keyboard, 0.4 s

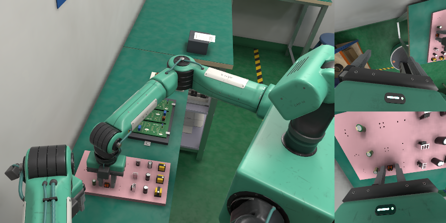R -98 883 649, 0 100 0, 100 0 -10, 29. L -160 692 385, 0 100 0, 49 0 87, 110. Camera 915, 7 65 76, 99 -11 0

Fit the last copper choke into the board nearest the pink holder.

R> f2 x29
